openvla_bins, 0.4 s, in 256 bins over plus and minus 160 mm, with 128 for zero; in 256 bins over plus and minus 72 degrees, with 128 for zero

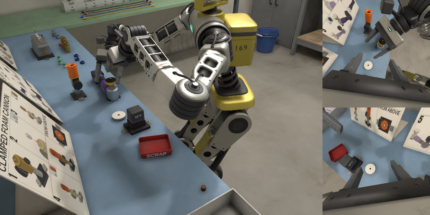R -217 -110 1124, -15 98 -14, -96 -12 24, 80. L -159 -156 1034, -38 31 87, 80 -36 48, 76. Base. Camera 680, -4 -83 -56

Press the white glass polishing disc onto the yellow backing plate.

152 193 140 128 117 121 186 128 128 128 128 128 128 177 128 128 128
